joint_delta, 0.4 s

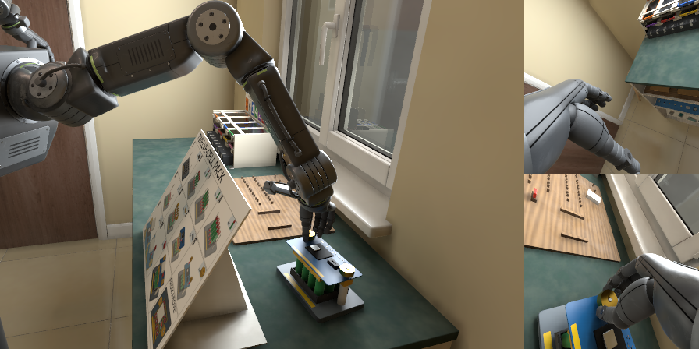R joints 148 56 105 86 -103 -56 -133, 208 -675 92, 0 0 -100, 99 -10 0, 19, tips 13 22 104, 18 54 106, 3 54 106, -10 47 102, -24 49 92. L joints -11 129 31 126 98 -57 60, 446 228 348, 0 0 -100, -100 0 0, 81, tips 13 10 103, 18 -89 104, 3 -90 105, -11 -90 102, -24 -88 86. Torso joints 703. Base. Camera -478 -746 500, 90 24 -38, 28 -96 6

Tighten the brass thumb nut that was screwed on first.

R514469502576616591527485t504535483i499479491m501488494r500501500l500500500 L500502501500501500502500 B500500500
